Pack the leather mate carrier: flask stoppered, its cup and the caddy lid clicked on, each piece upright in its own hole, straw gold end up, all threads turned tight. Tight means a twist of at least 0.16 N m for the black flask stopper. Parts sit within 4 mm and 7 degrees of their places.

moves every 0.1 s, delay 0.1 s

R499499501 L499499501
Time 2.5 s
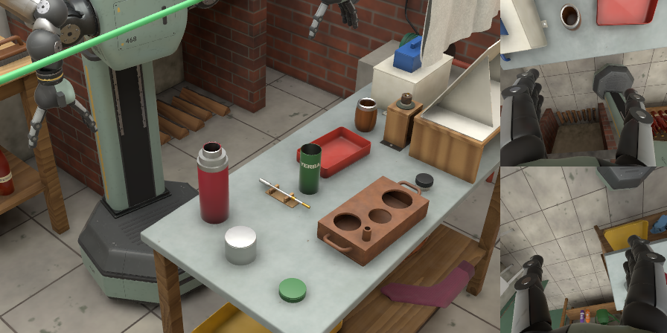C536 R382724593500600500581500559126t500425645i523574647m500574647r477574647e326639644 L557712715499600500419499441126t500576645i523426647m500426647r477426647e514634777

L498500498499495500500e499499499
L496502494496487501500e499500502
L493503490494476503500
L491504488491465505500
R500499501 L492504487489459507500
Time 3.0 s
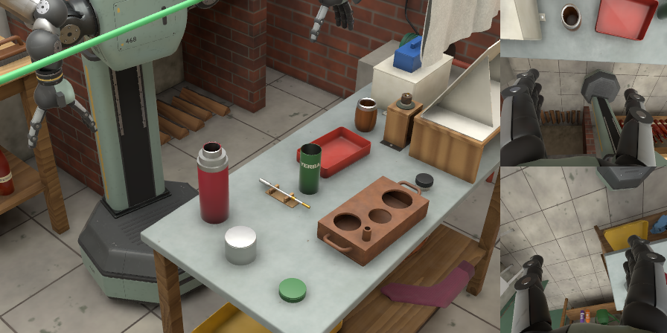C536 R381724593500600500581500559126t500425645i523574647m500574647r477574647e326639644 L554713711497600494438493422126t500576645i523426647m500426647r477426647e514635779

L492504487489458509500e513520523
L492503488490457512500e512521521
L492503488490457514500
L493503488491458515500
L493502489492458518500
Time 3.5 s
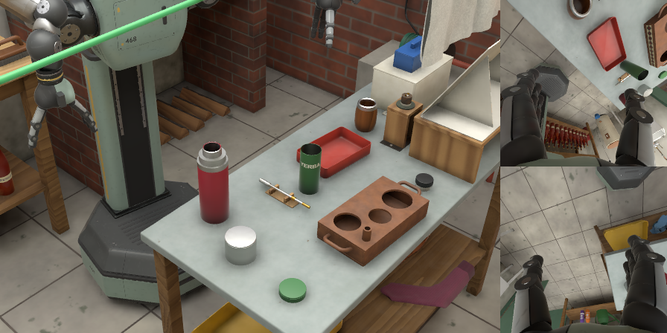C536 R382724593500600500581500559126t500425645i523574647m500574647r477574647e326639644 L550715703492595470515472405126t500576645i523426647m500426647r477426647e522648792

L493502490492459520500
L493503490492460521500
L493502490493461523500
L493502490493462525500
L493502491494464527500
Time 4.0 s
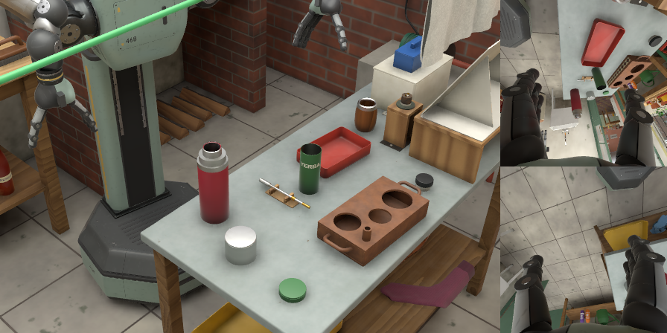C536 R382724593500600500581500559126t500425645i523574647m500574647r477574647e326639644 L547717696486584447588486455126t500576645i523426647m500426647r477426647e529670803

L494502490494465529500
L494503490495466530500
L493503491495468531500
L492502490495469533500
L493502490496470535500
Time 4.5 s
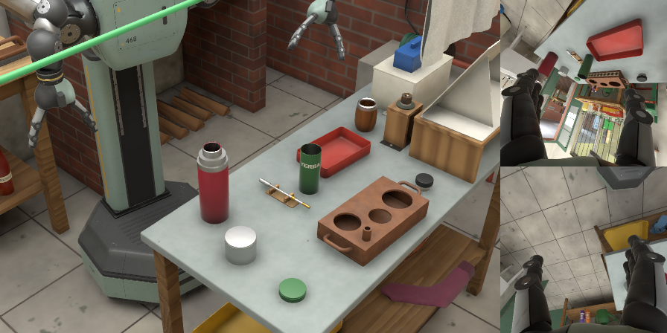C536 R382724593500600500581500559126t500425645i523574647m500574647r477574647e326639644 L544718690482570431594533509126t500576645i523426647m500426647r477426647e531687808

L493503489497472537500
L493503489497474537500
L493503490497476538500
L493503490497477540500e495534503
L493503489497479540500e494534501
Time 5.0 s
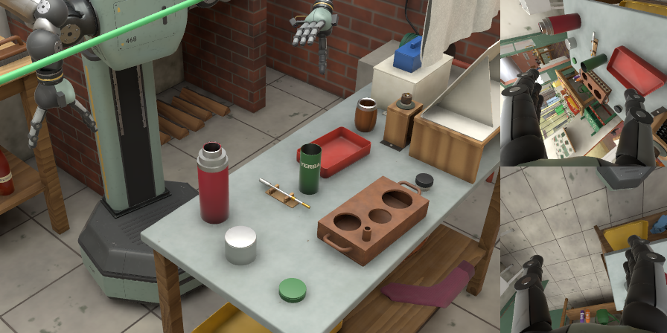C536 R382724593500600500581500559126t500425645i523574647m500574647r477574647e326639644 L540719684478550417536584541126t500576645i523426647m500426647r477426647e531707810

L492503489498481541500e493536499
L493503489498483542500e493534497
L492504488498484543500
L492504488498486543500
L492505488498489544500
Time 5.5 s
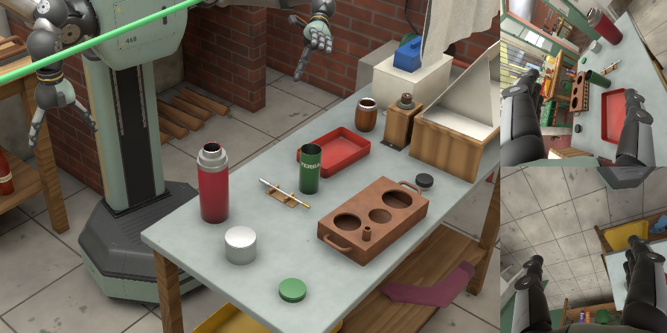C536 R382724593500600500581500559126t500425645i523574647m500574647r477574647e326639644 L537721677476528407453580537126t500576645i523426647m500426647r477426647e527726809

L492505488499491545500
L492505487499493545500
L491506485500495543500
L489506484502498538500
L489503483506501523500
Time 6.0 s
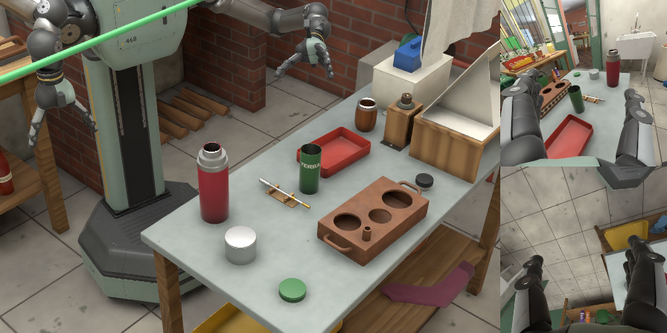C536 R382724593500600500581500559126t500425645i523574647m500574647r477574647e326639644 L532724668474506404404512527126t500576645i523426647m500426647r477426647e519750799

L491500481510504504500
L494497480512506492500
L496497480512507490500
L496498480512507490500e528465470
L495498482513507489500e525466466
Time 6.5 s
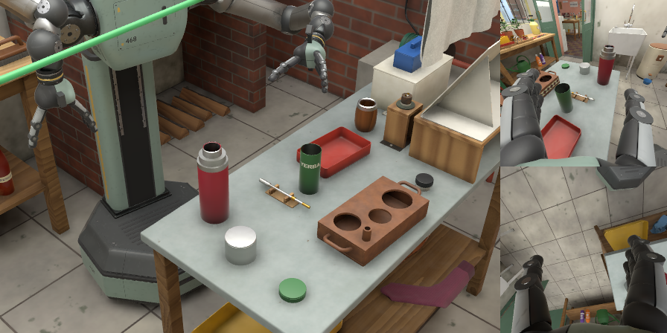C536 R382724593500600500581500559126t500425645i523574647m500574647r477574647e326639644 L528724656465528411409510539126t500576645i523426647m500426647r477426647e533736786

L495497484513508487500e520471460
L495496485513509487500e516473454
L494496485513509487500
L493496485513510487500
L491496489513511486500e506466454
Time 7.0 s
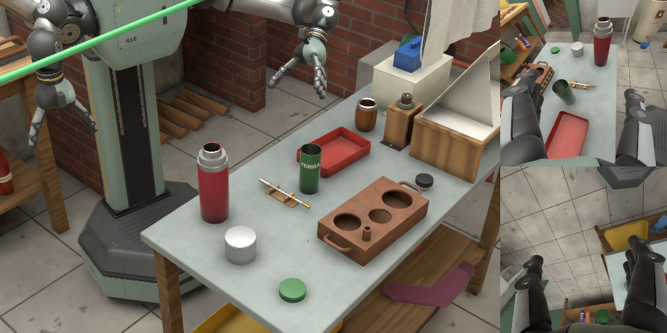C536 R382724593500600500581500559126t500425645i523574647m500574647r477574647e326639644 L526724648461554425419518555126t500576645i523426647m500426647r477426647e541723768

L490496494513512486500e505455465
L490496498512512486500e504445477
L491496499512512485500e500440480
L489497504513513484500e495437481
L487498509514514484500e489436481
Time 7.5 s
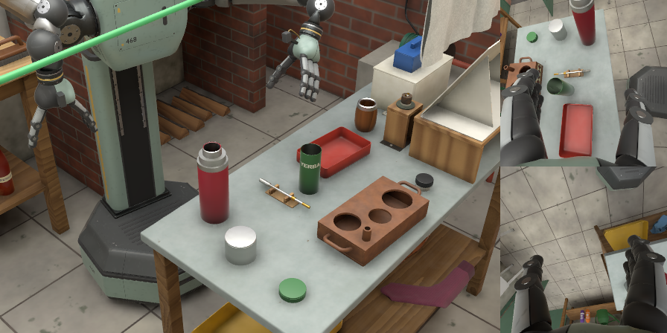C536 R382724593500600500581500559126t500425645i523574647m500574647r477574647e326639644 L522724646465579450439522577126t500576645i523426647m500426647r477426647e543698751

L487498512514515483500e484437481
L484498519516518481500e476434480
L478498528518521478500e467429480
L478498532518521478500e462436481
L483498525515517482500e464452481
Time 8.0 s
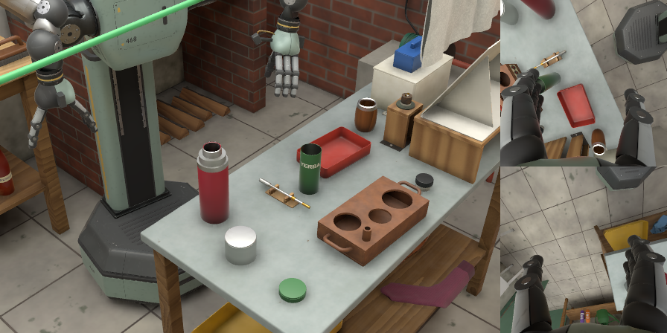C536 R382724593500600500581500559126t500425645i523574647m500574647r477574647e326639644 L512724659490599489479508597126t500576645i523426647m500426647r477426647e529656740

L489499515511512488500e471469484
L496500507e485485490
hold
L501500502500500500500
hold
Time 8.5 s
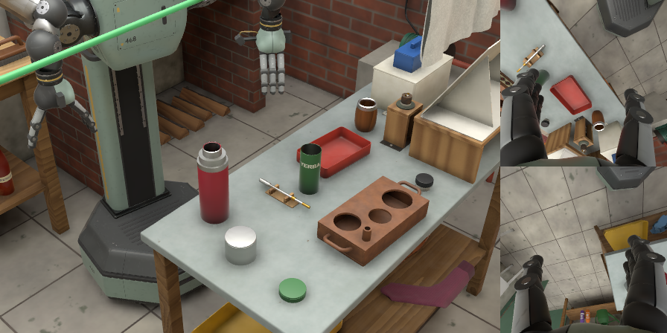C536 R382724593500600500581500559126t500425645i523574647m500574647r477574647e326639644 L510724663500600500490500600126t500576645i523426647m500426647r477426647e521647736

B501501502
B507503509
B515508521
B525513534
B533518546
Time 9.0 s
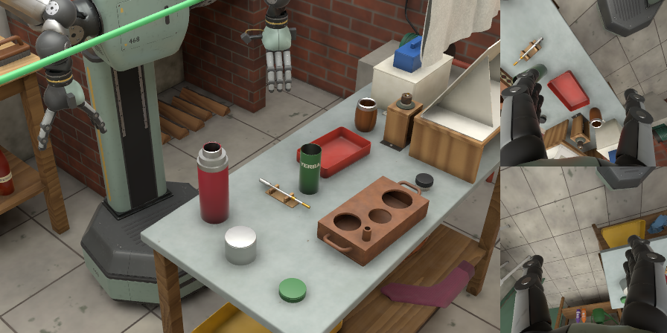C536 R396724589501600500577500564126t500425645i523574647m500574647r477574647e339639636 L519723667501600500484500599126t500576645i523426647m500426647r477426647e528648740

B539522555
B545526564
B549528569
B552530574
B552530576
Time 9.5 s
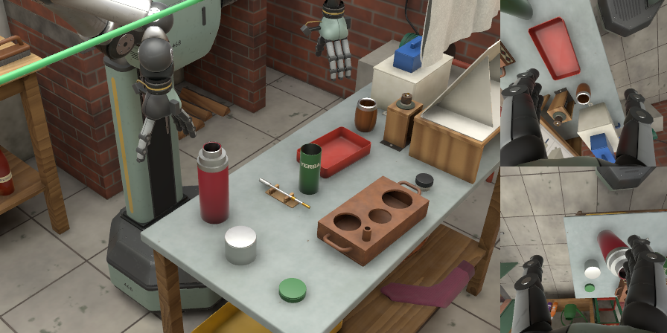C536 R461724582500600500560500580126t500425645i523574647m500574647r477574647e393638615 L562724688500600500461500592126t500576645i523426647m500426647r477426647e551648762

L499499502 B553531577
B551530573
B548528568
B543524562
B536520552
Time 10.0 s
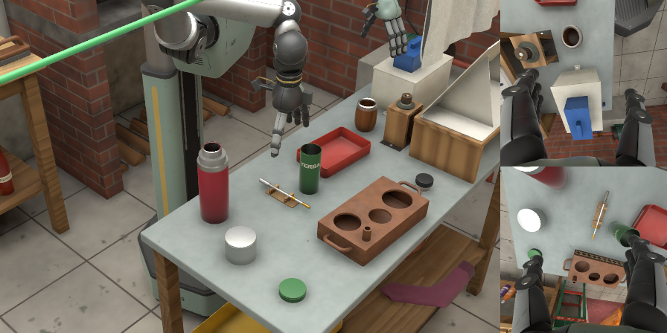C536 R526724593500600500538500592126t500425645i523574647m500574647r477574647e445638607 L598724719500600500440500580126t500576645i523426647m500426647r477426647e567647786

B529516542
B521511530
B513507519
hold
hold
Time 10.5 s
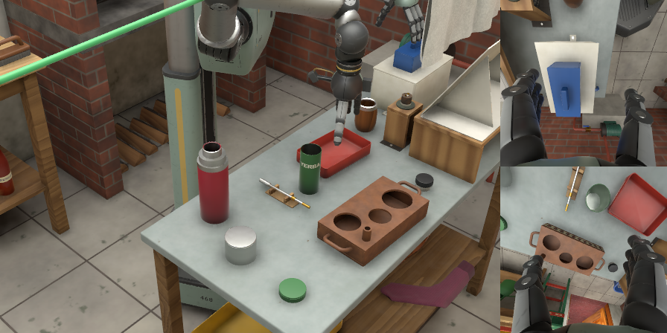C536 R556724604500600500526501596126t500425645i523574647m500574647r477574647e479638609 L612724739500600500430500572126t500576645i523426647m500426647r477426647e575647803

hold
hold
hold
hold
hold
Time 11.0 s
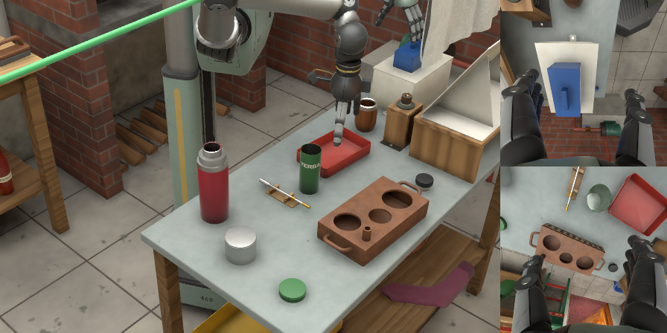C536 R555724603500600500526500596126t500425645i523574647m500574647r477574647e480639609 L612724738500600500430500572126t500576645i523426647m500426647r477426647e575647803

hold
hold
hold
R496505505500497499500t500502500i500498500m500498500r500498500
R491511509499494498500t500506500i500494500m500494500r500494500
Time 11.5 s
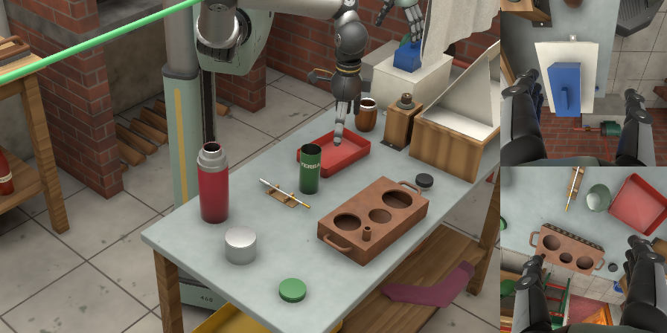C536 R555725604500600500525500597126t500425645i523573647m500573647r477573647e479639608 L612723738500600500430500572126t500576645i523426647m500426647r477426647e575647803

R486515512499490496500t500509500i500491500m500491500r500491500
R484516514499486494500t500510500i500490500m500490500r500490500
R483516516500483493500t500510500i500490500m500490500r500490500
R483515517500482492500t500508500i500490500m500490500r500490500
R482515517500482492500t500506499i500489499m500489499r500489499
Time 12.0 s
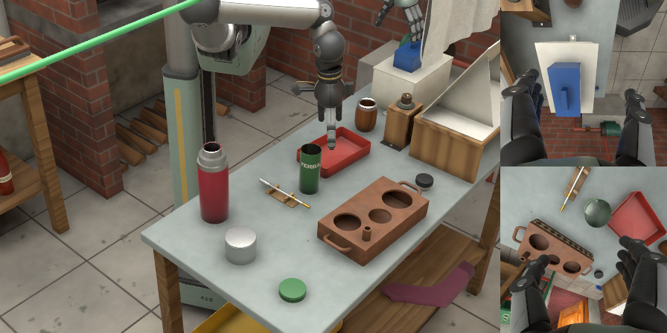C536 R547734611512599500498500600102t500439646i523558647m500558647r477558647e465649601 L611723738500600500430500572126t500576645i523426647m500426647r477426647e575647803

R482515516501482492500t500506499i500491499m500491499r500491499
R483515515501482493500t500506500i500496500m500496500r500496500
R484516515501484494500t500508499i500498500m500498500r500498500
R488515513501488496500t500504501i500495501m500495501r500495501
R492512509501492497500t500498500i500499500m500499500r500499500
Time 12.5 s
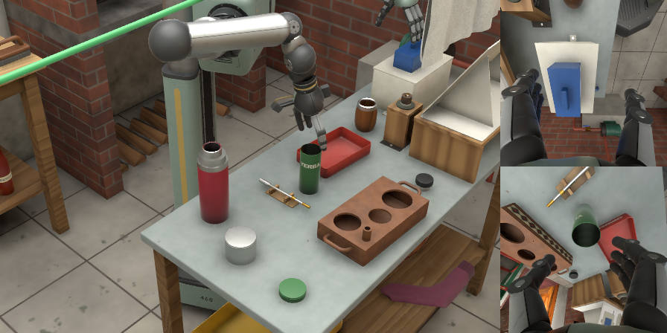C536 R539742618523597507470500595087t500446645i523550646m500550646r477550646e452664595 L611723738500600500430500572126t500576645i523426647m500426647r477426647e575647803

R495507505t500499500
R496503503500499500500t500502500i500501500m500501500r500501500
R497501502500499500500t500513500i500494500m500494500r500494500
Rt500503500i500501500m500501500r500501500
Ri500501500m500501500r500501500
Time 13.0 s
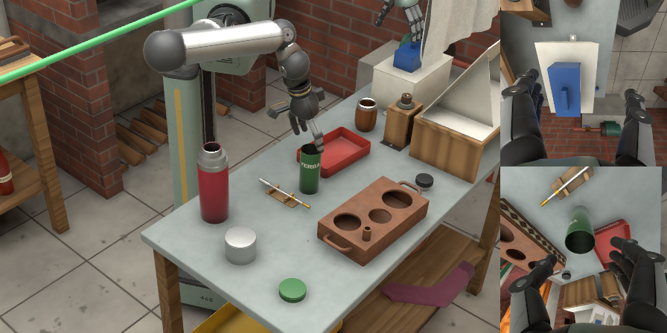C536 R537745620524597509464500593077t500452646i523546647m500546647r477546647e449670593 L611723738500600500430500572126t500576645i523426647m500426647r477426647e575647803

Rt500497499
hold
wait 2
R498498502
hold
hold
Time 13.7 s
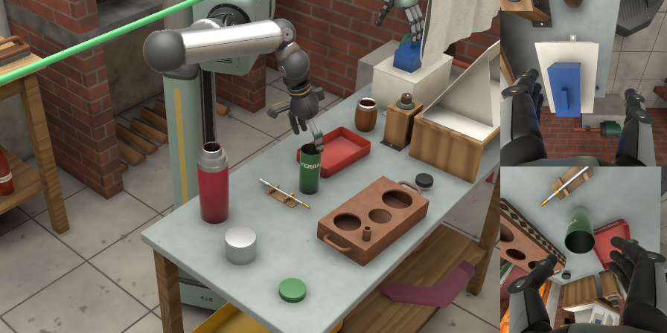C536 R537745620524597509465500594082t500449645i523549647m500549647r477549647e448670594 L611723738500600500430500572126t500576645i523426647m500426647r477426647e575647803

hold
R498507499t500505500i500497500m500497500r500497500
R497516497t500507500i500495500m500495500r500495500
R498523497
R498527499500500500500t500503500i500495500m500495500r500495500
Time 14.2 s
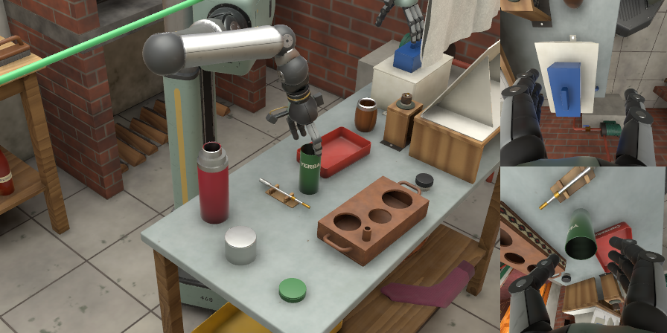C536 R537749619524597509465500594075t500453645i523546647m500546647r477546647e448671593 L611723738500600500430500572126t500576645i523426647m500426647r477426647e575647803

R498524500i500495500m500495500r500495500
R499516501t500501500i500495500m500495500r500495500
R499507502t500504500i500495500m500495500r500495500
Rt500505500i500495500m500495500r500495500
R499499500t500505500i500495500m500495500r500495500
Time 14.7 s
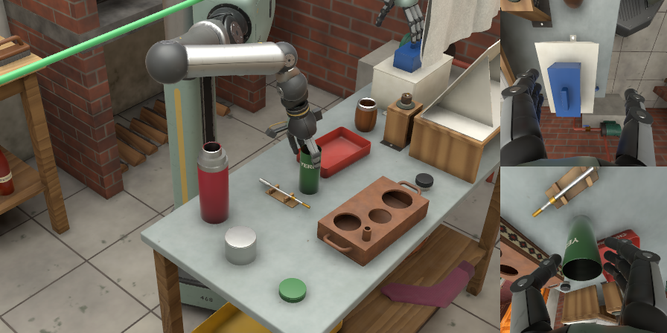C536 R536759618524597509465500593065t500456645i523539647m500539647r477539647e450675591 L611723738500600500430500572126t500576645i523426647m500426647r477426647e575647803

Rt500505500i500495500m500495500r500495500
Rt500505500i500495500m500495500r500495500
Rt500505500i500495500m500495500r500495500
Rt500505500i500495500m500495500r500495500
Rt500499500i500495500m500500499r500495500
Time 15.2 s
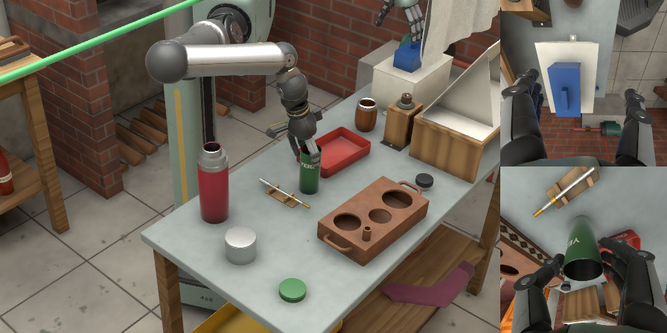C536 R537759618524597509465500594054t500462645i523531647m500533647r477531647e450675591 L611723738500600500430500572126t500576645i523426647m500426647r477426647e575647803

Rt500499500i500495500r500495500
Ri500495500r500495500
Ri500495500r500495500
Ri500495500m500500501r500494500
Ri500495500r500500499
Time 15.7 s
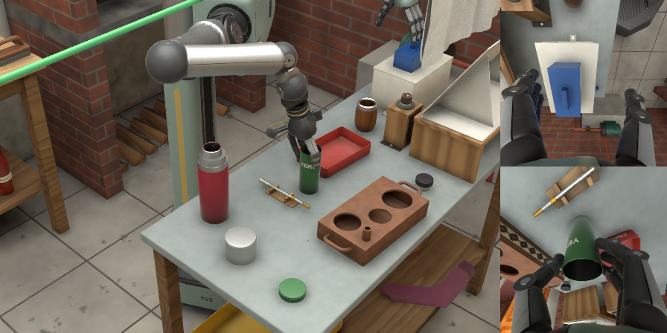C536 R537759618524597509465500594056t500461645i523525647m500534646r477526647e450675591 L611723738500600500430500572126t500576645i523426647m500426647r477426647e575647803

Ri500494500
Ri500499500r500498500
Rt500510499i500496499m500495499r500493499
Rt500518497i500493497m500491498r500488498
Rt500524494i500490496m500489497r500486496
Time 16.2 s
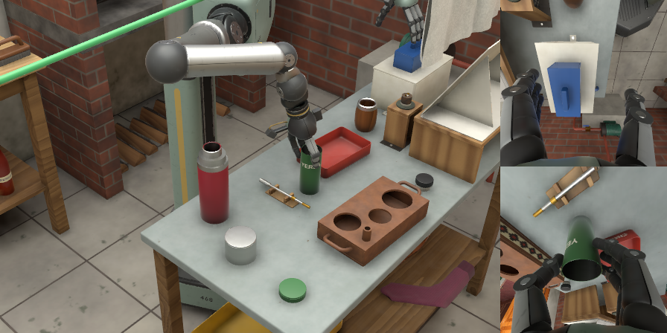C536 R537759618524597509465500594052t500462645i523521647m500532646r477525647e450675591 L611723738500600500430500572126t500576645i523426647m500426647r477426647e575647803

Rt500522495m500490498
Rt500523495i500490497m500489498r500484496
R499498501t500522495
R502491498
R506484492
R513480481501498499500
R520477469501496498500e509492500
